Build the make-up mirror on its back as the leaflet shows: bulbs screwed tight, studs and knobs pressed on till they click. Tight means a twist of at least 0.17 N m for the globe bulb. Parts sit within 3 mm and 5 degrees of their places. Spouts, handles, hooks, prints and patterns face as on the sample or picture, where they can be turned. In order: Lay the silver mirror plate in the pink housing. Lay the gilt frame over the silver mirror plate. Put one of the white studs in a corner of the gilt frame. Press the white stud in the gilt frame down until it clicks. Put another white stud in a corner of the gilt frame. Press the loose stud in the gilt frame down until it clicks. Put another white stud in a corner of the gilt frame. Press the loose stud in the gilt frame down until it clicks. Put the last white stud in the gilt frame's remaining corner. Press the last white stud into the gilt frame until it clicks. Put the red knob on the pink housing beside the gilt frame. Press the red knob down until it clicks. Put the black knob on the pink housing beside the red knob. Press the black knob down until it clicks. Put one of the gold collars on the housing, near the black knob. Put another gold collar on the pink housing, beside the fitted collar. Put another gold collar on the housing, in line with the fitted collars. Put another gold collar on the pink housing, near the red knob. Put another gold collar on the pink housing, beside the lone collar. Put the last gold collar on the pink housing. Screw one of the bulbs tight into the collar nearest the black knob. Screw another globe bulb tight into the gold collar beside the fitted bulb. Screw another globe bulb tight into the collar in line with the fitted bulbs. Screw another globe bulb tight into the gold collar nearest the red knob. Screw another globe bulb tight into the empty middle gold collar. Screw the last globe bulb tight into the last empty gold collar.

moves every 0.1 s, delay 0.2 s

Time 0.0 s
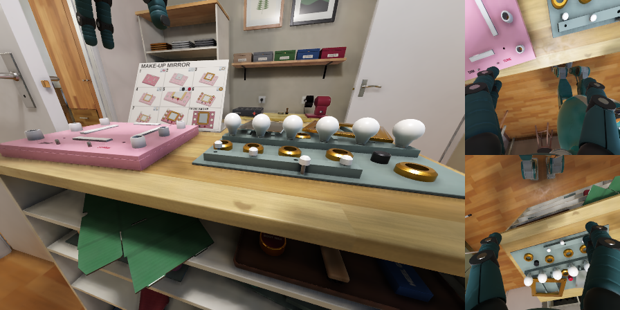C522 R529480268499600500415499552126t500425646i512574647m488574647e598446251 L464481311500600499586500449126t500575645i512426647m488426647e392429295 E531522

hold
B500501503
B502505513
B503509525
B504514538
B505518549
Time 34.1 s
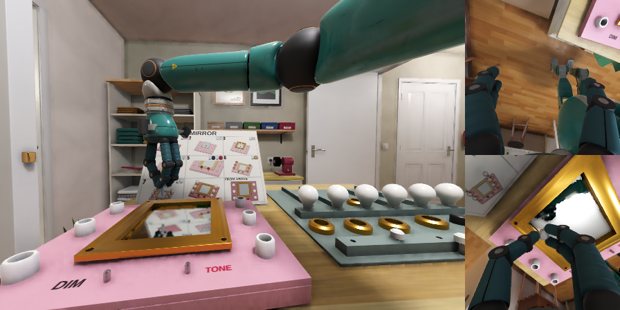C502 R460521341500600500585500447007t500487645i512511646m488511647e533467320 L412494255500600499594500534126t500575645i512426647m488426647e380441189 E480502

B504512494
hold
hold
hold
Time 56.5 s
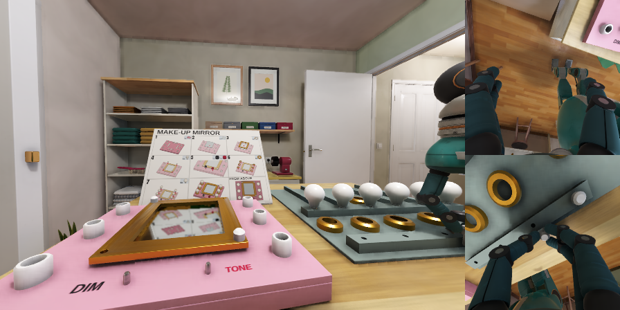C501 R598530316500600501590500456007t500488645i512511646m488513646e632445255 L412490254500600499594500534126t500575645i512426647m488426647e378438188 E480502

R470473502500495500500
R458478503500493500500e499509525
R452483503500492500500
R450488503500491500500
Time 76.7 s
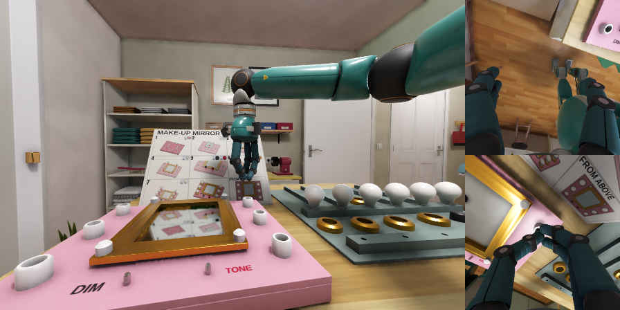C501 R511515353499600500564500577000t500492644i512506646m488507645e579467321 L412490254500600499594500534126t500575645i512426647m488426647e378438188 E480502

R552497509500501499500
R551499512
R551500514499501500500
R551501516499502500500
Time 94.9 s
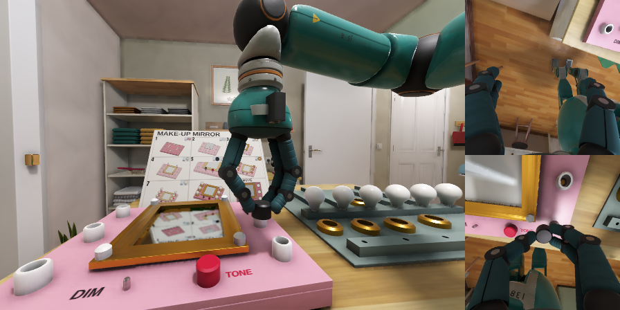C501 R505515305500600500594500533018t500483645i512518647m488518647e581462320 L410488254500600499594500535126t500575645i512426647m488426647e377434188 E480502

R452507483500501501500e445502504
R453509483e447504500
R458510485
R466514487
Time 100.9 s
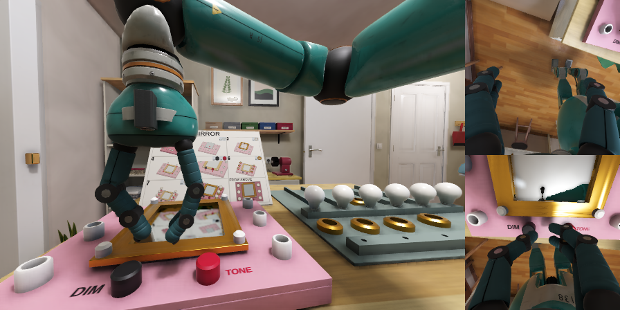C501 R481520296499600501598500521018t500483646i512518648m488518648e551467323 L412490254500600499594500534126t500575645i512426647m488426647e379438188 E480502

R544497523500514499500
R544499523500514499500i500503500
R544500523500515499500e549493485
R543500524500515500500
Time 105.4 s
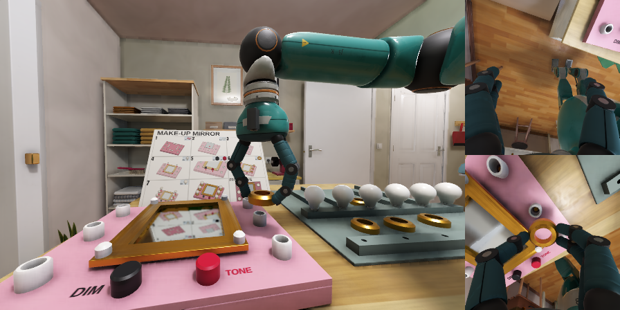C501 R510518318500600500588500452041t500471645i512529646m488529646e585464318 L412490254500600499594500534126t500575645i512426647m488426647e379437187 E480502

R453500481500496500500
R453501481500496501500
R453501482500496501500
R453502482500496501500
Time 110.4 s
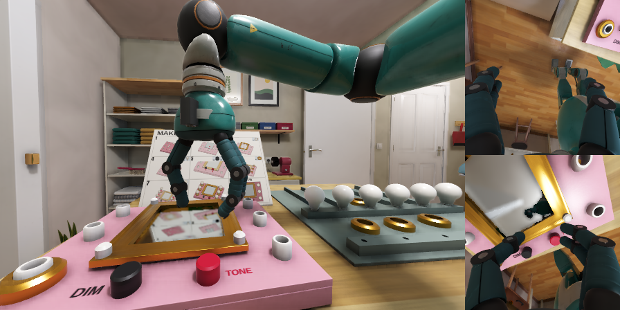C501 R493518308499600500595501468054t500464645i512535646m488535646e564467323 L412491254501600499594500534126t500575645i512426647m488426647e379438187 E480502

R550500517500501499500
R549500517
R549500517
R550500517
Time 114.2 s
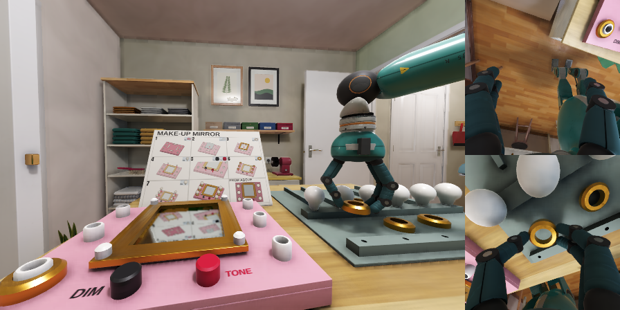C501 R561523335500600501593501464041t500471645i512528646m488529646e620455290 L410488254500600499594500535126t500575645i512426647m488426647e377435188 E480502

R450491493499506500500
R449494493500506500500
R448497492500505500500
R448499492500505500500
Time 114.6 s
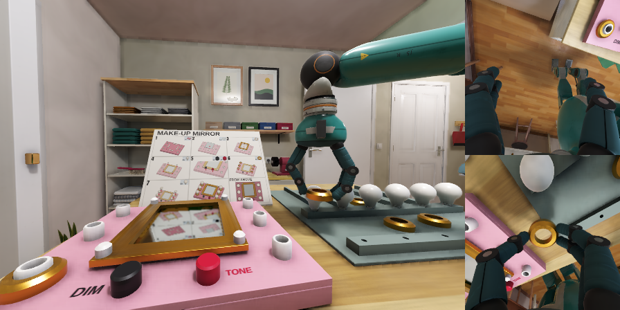C501 R542519330500600500590500456041t500471645i512528646m488529646e611461302 L412490254500600499594500534126t500575645i512426647m488426647e379437187 E480502

R449500493500506501500e456505525
R449500492500506501500e453503522
R448500492500505501500e451503519
R448500492500505500500
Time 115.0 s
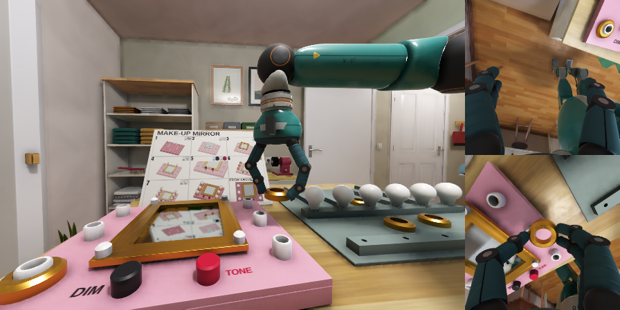C501 R519519327500600500586500449041t500471645i512528646m488529646e593465315 L412490254500600499594500534126t500575645i512426647m488426647e379437187 E480502

R448499493501506500500
R449501492500506501500
R449500492500505501500
R448500493500505501500
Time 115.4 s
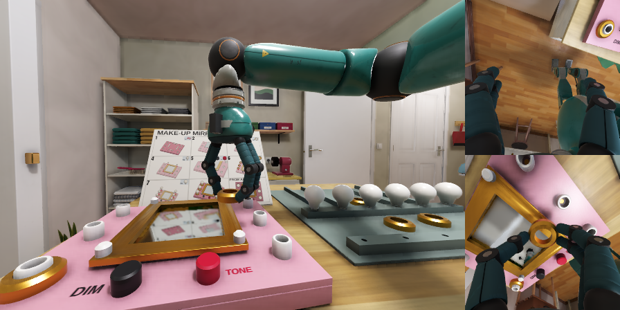C501 R496518323500600500581500441041t500471645i512528646m488529646e571466322 L412490254500600499594500534126t500575645i512426647m488426647e379437187 E480502

R448502493500505500500
R448503492500506500500
R449504492501506501500
R450506492501505501500
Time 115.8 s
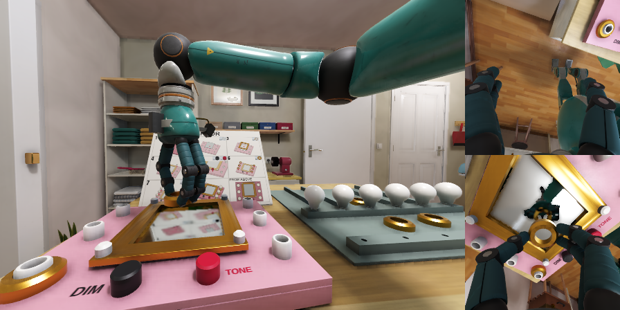C501 R473519320500600500576500435041t500471645i512528646m488529646e548468323 L412490254500600499594500534126t500575645i512426647m488426647e379437188 E480502

R454507493500505501500
R461508494500504501500
R472509496501503501500
R483510497
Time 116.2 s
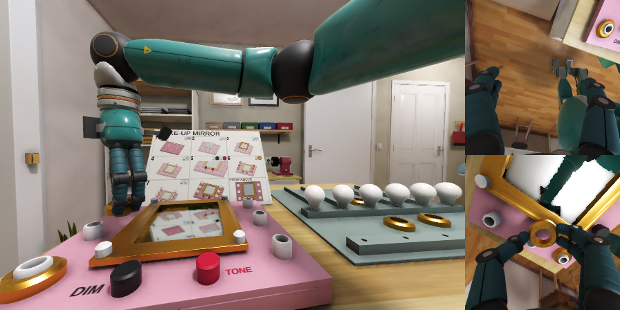C501 R452521316500600500570500429041t500471645i512528646m488529646e526469317 L412490254500600499594500534126t500575645i512426647m488426647e379437188 E480502

R493506499
R498502500
hold
hold
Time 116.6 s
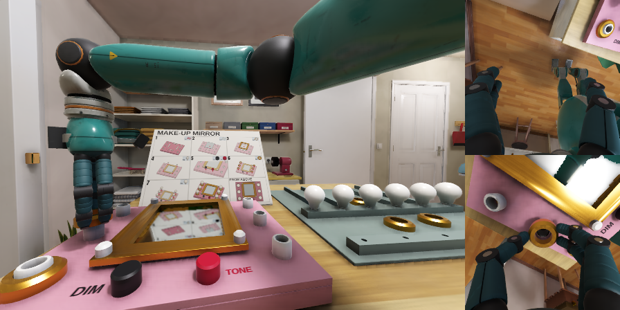C501 R443525315500600500568501427041t500471645i512528646m488529646e518470313 L412490254500600499594500534126t500575645i512426647m488426647e379437188 E480502

hold
R501502500
R501503500499500500500
R501504500
R500504499
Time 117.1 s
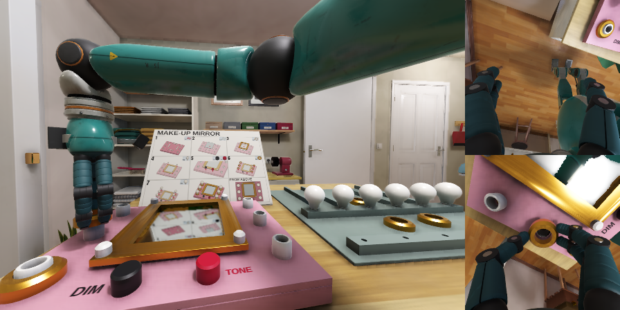C501 R443525315499600500569501427041t500471645i512528646m488529646e518470313 L412490254500600499594500534126t500575645i512426647m488426647e379437188 E480502

R500505499
R500505500
R500505500
R500505500
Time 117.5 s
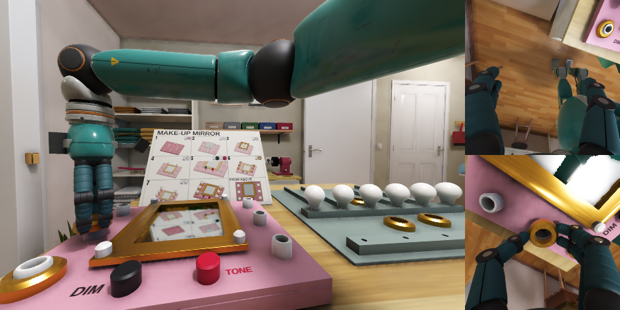C501 R443527315499600500568500427041t500471645i512528646m488529646e518472313 L412490254500600499594500534126t500575645i512426647m488426647e379437188 E480502

R500505500
R500505500
R500505500
R500505500
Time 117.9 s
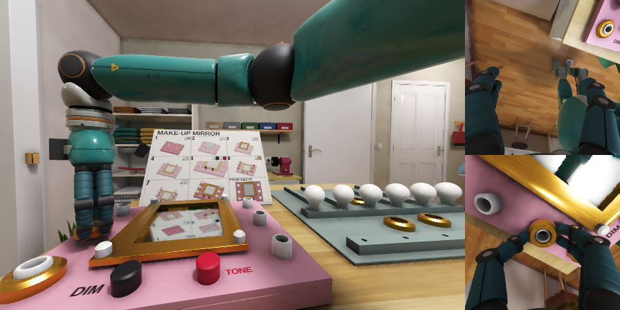C501 R443529315499600500568500427041t500471645i512528646m488529646e519473313 L412490254500600499594500534126t500575645i512426647m488426647e379437188 E480502

hold
hold
hold
Rt500505499i500496499m500495499
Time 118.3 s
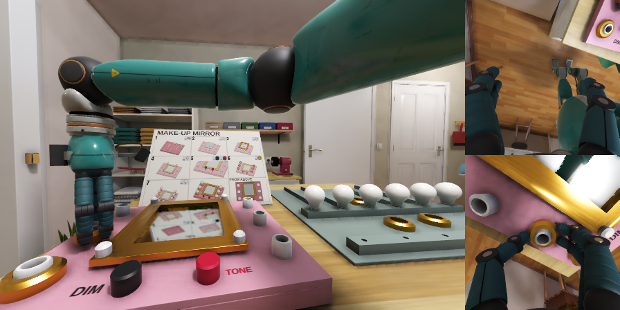C501 R443531315499600500568500427041t500471645i512528646m488529646e519474313 L412490254500600499594500534126t500575645i512426647m488426647e379437188 E480502

R500499500t500499500i500499500m500499500
R500498500t500499500i500502500m500502500
R500497500t500498500i500503500m500503500
R500491500t500497500i500504500m500504500
R503485501t500496500i500504500m500504500
R514483502
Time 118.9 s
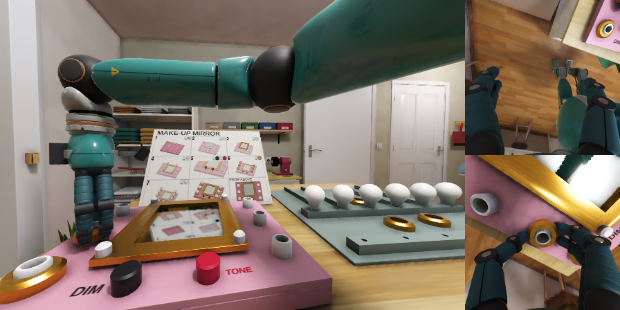C501 R443530315499600500569500427045t500469645i512530646m488531647e519473313 L412490254500600499594500534126t500575645i512426647m488426647e379437188 E480502

R527484504t500497500i500503500m500503500
R539486506
R547489507500499500500m500501500
R551492507t500499500
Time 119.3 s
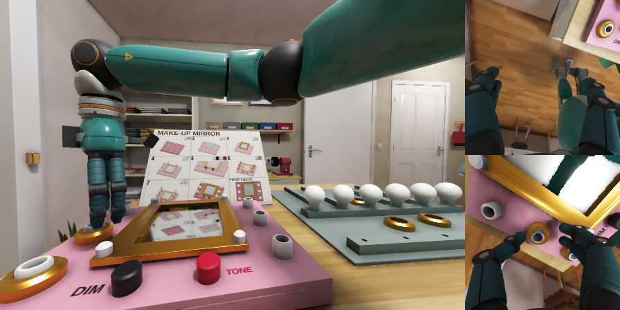C501 R449524316499600500568501427052t500465645i512534646m488534646e525470316 L412490254500600499594500534126t500575645i512426647m488426647e379437188 E480502

R551495507
R550497507499499499500
R550498508
R551499508500499499500e550496500
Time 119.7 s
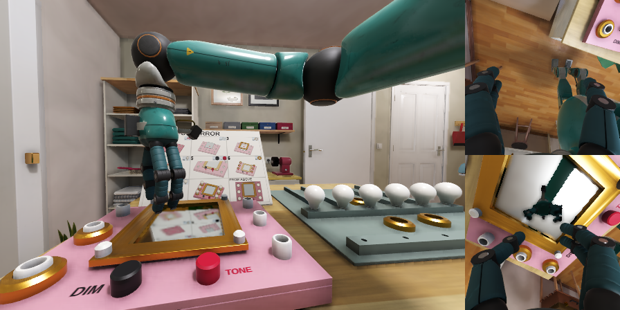C501 R471520319499600500569501428054t500464645i512535646m488535646e546468322 L412490254501600499594500534126t500575645i512426647m488426647e379438187 E480502

R551499507e551494496
R550500507500499500500
R550500507500498500500
R551501507
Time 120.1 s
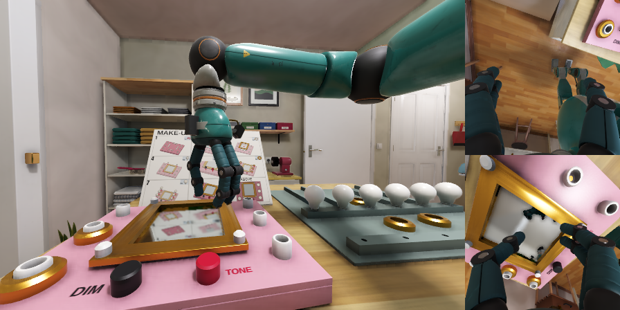C501 R493519322499600500570501429055t500464645i512535646m488535646e568467323 L412490254501600499594500534126t500575645i512426647m488426647e379437187 E480502

R550500508
R550499507499499499500
R550500507
R550500508
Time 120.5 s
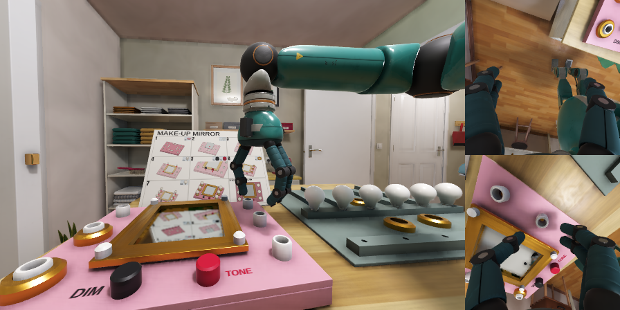C501 R513517327499600501572501430055t500464645i512535646m488535646e588463318 L410488254500600499594500535126t500575645i512426647m488426647e377435188 E480502

R550500507500499500500
R550500507
R550500507500499499500
R550501508500499499500
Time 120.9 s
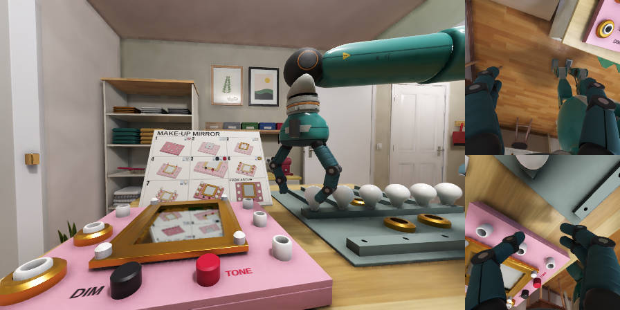C501 R535517330499600500573501431055t500464645i512535646m488535646e606460306 L410488255501600499594500535126t500575645i512426647m488426647e377435188 E480502

R551503508
R550505507500499500500
R549507507
R549509507500499500500
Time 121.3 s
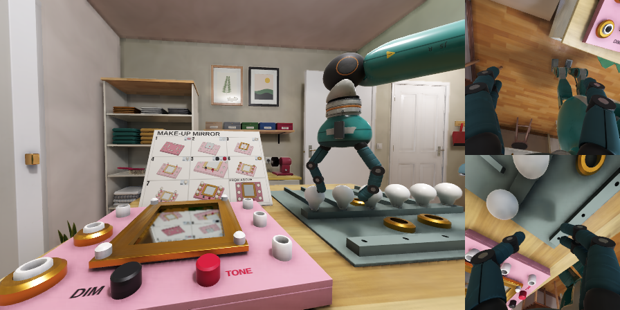C501 R557517333500600501574501432055t500464645i512535646m488535646e619455291 L410488255501600499594500535126t500575645i512426647m488426647e377435188 E480502

R548512507
R542516506
R534518505
R522517503
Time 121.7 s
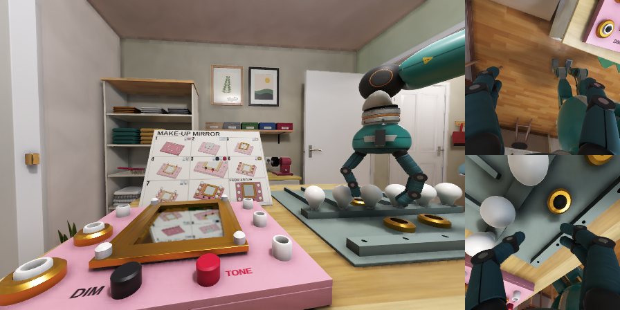C501 R579521336499600500575501433055t500464645i512535646m488535646e625449279 L410488254500600499594500535126t500575645i512426647m488426647e377435188 E480502

R511515502
R504509501500499500500
R501503500
hold
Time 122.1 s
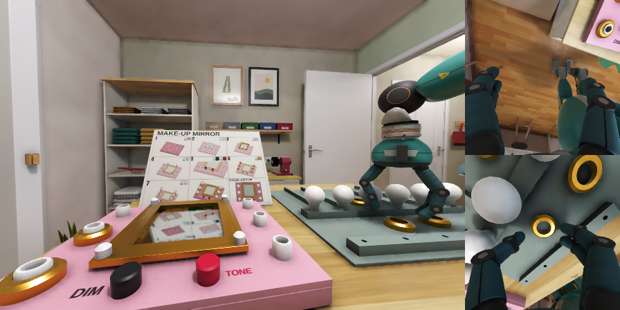C501 R590529338499600501575501433055t500464645i512535646m488535646e626448276 L410488255500600499594500535126t500575645i512426647m488426647e377435188 E480502

hold
R500507500501500499500
R499514500
R499513499
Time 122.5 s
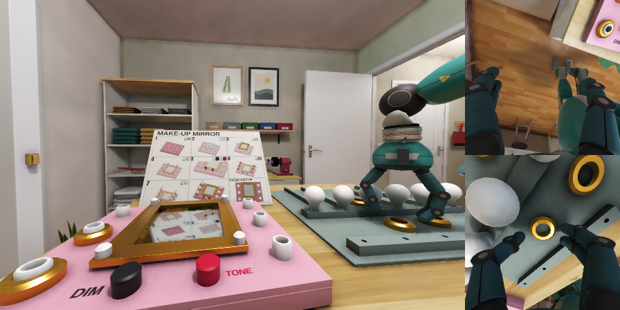C501 R590530338499600501575501434055t500464645i512535646m488535646e626448276 L410488255500600499594500535126t500575645i512426647m488426647e377435188 E480502

R500508500t500504500i500496500m500496500
R500505500t500512500i500489500m500488500
R500503500t500504500i500498500m500497500
Rt500502500i500498500m500498500
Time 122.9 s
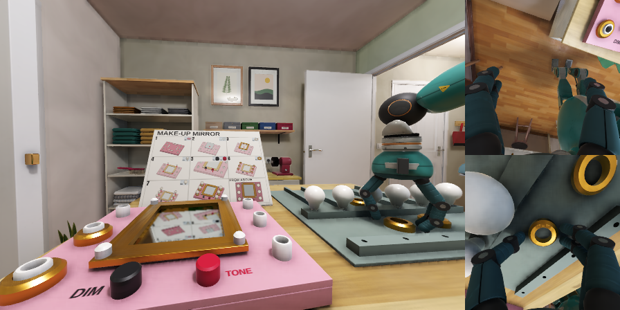C501 R590535338500600501575501434051t500465645i512533646m488534647e626449278 L410488254500600499594500535126t500575645i512426647m488426647e377435188 E480502

Rt500503500i500498500m500498500
Rt500508498i500494499m500494499
Rt500512497i500491498m500491498
R500499500i500491498
R500492500t500511497i500491498m500491498
R498484500
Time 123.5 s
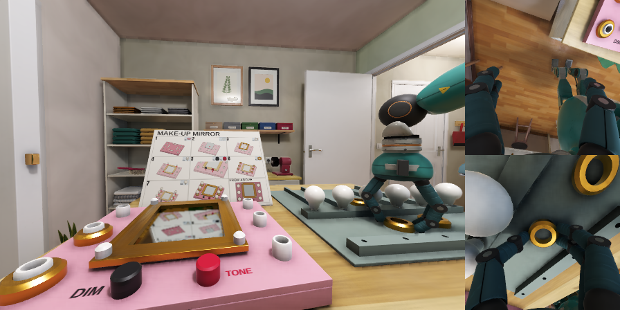C501 R590535338500600501575501434041t500471645i512529646m488529646e626449278 L410488255500600499594500535126t500575645i512426647m488426647e377435188 E480502

R491477500
R482472500
R470472501500501500500
R459475501
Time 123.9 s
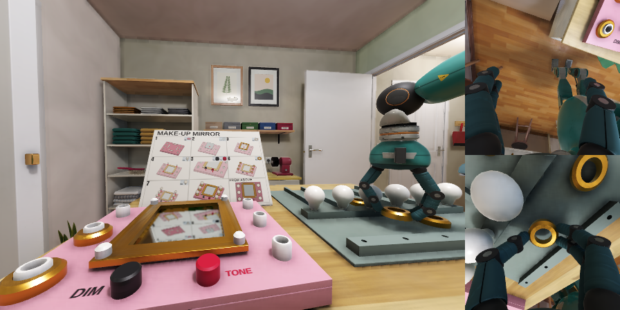C501 R587527338500600502575501434041t500471645i512529646m488528646e626448277 L410488254500600499594500535126t500575645i512426647m488426647e377435188 E480502

R452480501
R450485501500501500500e484513532
R449490500
R447492500500501500500
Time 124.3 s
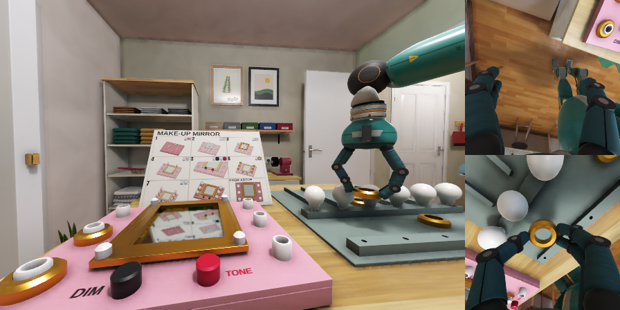C501 R569517338500600501575501433041t500471645i512529646m488528646e623452284 L410488255500600499594500535126t500575645i512426647m488426647e377435188 E480502

R448496500
R448499501
R447500501500501500500
R447500500e461509532
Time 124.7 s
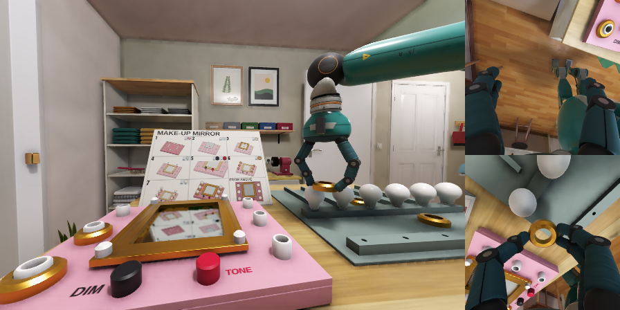C501 R548517337500600501573501432041t500471645i512529646m488528646e615460298 L412490254500600499594500534126t500575645i512426647m488426647e379437188 E480502

R447500500500501501500e459506528
R447500500
R448500500
R448501501500501500500
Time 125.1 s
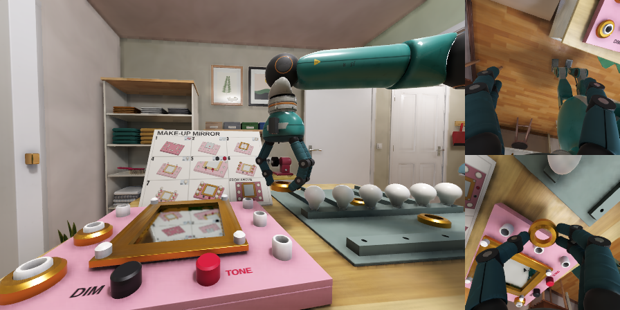C501 R525517337500600501572501431041t500471645i512529646m488528646e598464312 L412490254500600499594500534126t500575645i512426647m488426647e379437187 E480502

R447500501
R447500500
R447500500501501501500
R448500500
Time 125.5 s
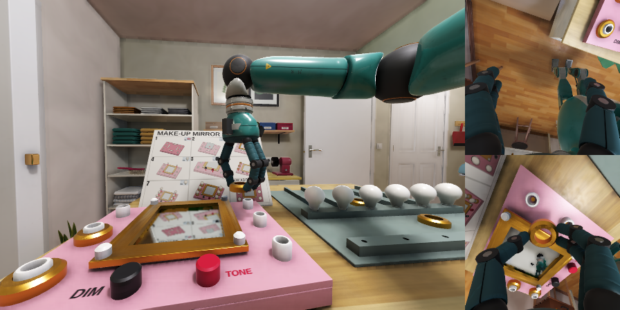C501 R499515338500600500572500431041t500471645i512529646m488528646e575465322 L410488254500600499594500535126t500575645i512426647m488426647e377434188 E480502

R448500500500501501500
R447501500
R447503500500501500500
R448504500
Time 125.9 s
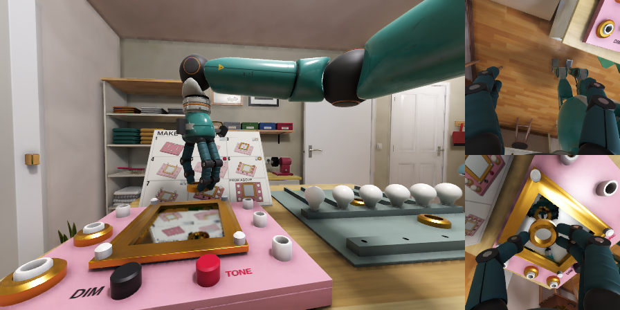C501 R476515338500600500571500429041t500471645i512529646m488528646e552466325 L410488254500600499594500535126t500575645i512426647m488426647e377434188 E480502

R448505501
R449507501501501501500
R453509500
R461511501
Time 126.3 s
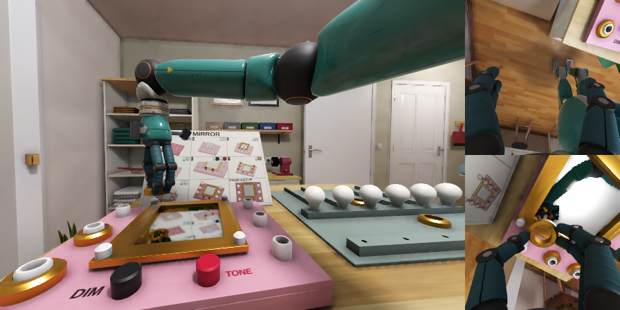C501 R453517338500600499570499429041t500471645i512529646m488528646e528466320 L410488254500600499594500535126t500575645i512426647m488426647e377434188 E480502

R473512501
R484511501
R493507501
hold
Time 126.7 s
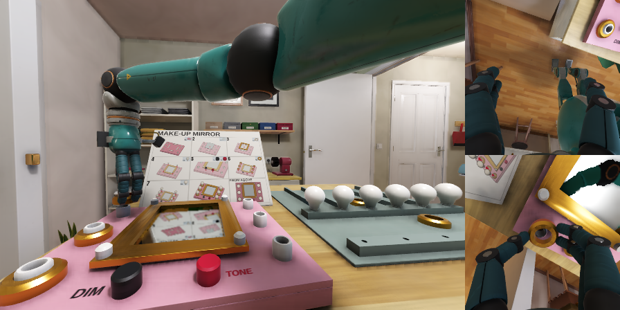C501 R438522338500600500570500428041t500471645i512529646m488528646e508468309 L410488254500600499594500535126t500575645i512426647m488426647e377434188 E480502

hold
R500500500500501500500
hold
hold
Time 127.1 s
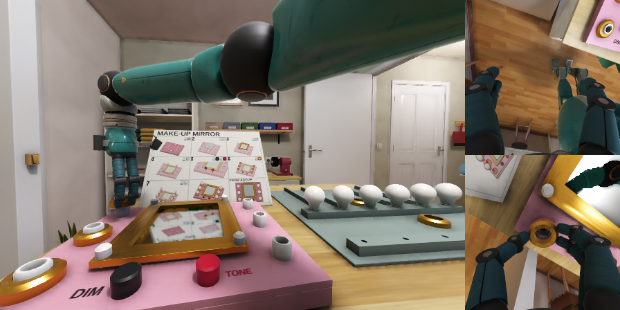C501 R437523338499600500570501428041t500471645i512529646m488528646e506468307 L410488254500600499594500535126t500575645i512426647m488426647e377435188 E480502

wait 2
R501501500
R501503500
R500505501
R500505500
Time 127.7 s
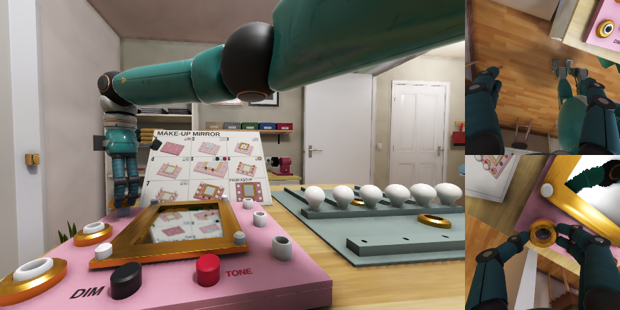C501 R437523338500600500569500428041t500471645i512529646m488528646e506468307 L410488254500600499594500535126t500575645i512426647m488426647e377435188 E480502

R500505500
R500505500
R500505500
R500505500
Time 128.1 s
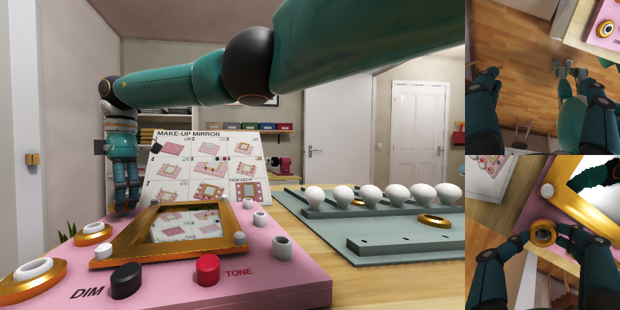C501 R437525338500600500569500428041t500471645i512529646m488528646e506470308 L410488254500600499594500535126t500575645i512426647m488426647e377435188 E480502

R500506500
R500506500
R500505500
hold
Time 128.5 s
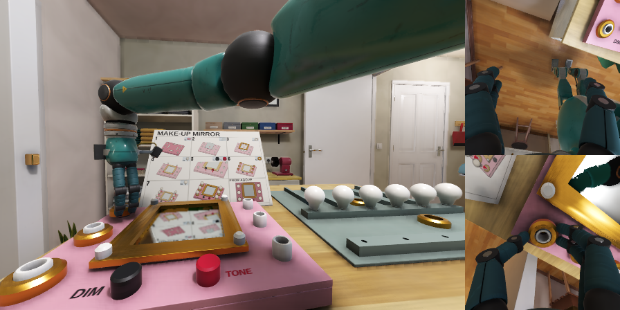C501 R437528338500600500569500428041t500471645i512529646m488528646e506471308 L410488254500600499594500535126t500575645i512426647m488426647e377435188 E480502

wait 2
Rt500505499i500495499m500496499
R500499500t500499500i500499500m500499500
R500498500t500498500i500502500m500502500
R500496500t500498500i500503500m500503500
